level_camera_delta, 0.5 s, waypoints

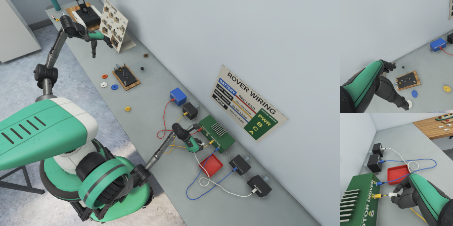R 226 1018 379, 60 72 35, 27 22 -94, 1, tips 15 36 125, 16 59 126, 7 45 63, -10 43 56, -22 41 51. L -363 677 806, 0 100 0, -66 0 -75, 96, tips 15 12 123, 21 -106 124, 4 -106 125, -13 -107 122, -28 -104 102. Base. Camera 1911, 3 86 51, 100 -3 0

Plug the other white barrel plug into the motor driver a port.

R508546551503484502499t501514496i502487496m500500500r500500500l500500500 L500500500500500500500 B500500500
